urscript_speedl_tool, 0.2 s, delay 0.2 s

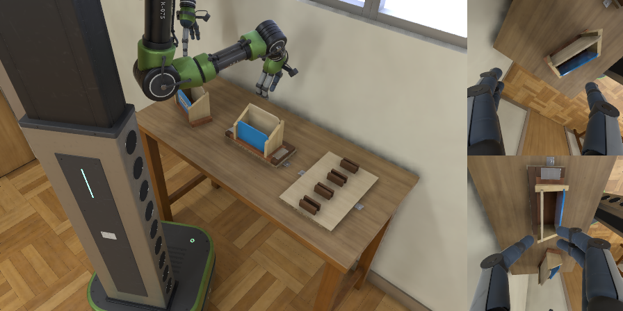R 107 725 1080, -15 99 4, -60 -5 -80, 35, tips 0 -27 145, 12 25 146, -12 25 146. L -181 713 1394, 0 100 0, -19 0 -98, 126, tips 0 75 145, 12 -74 147, -12 -74 147. Base. Camera 968, -1 69 73, 100 1 0

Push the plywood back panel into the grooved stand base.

speedl(in_tool([-0.005, 0.002, -0.015, 0.00, 0.00, 0.00]), a=5) # right
rq_move(178) # right
set_thumb([0.000, 0.000, 0.000]) # right
set_index([0.000, 0.000, 0.000]) # right
set_middle([0.000, 0.000, 0.000]) # right
speedl(in_tool([0.000, 0.000, 0.000, 0.00, 0.00, 0.00]), a=5) # left
rq_move(0) # left
set_thumb([0.000, 0.000, 0.000]) # left
set_index([0.000, 0.000, 0.000]) # left
set_middle([0.000, 0.000, 0.000]) # left
set_base([0.000, 0.000, 0.00])
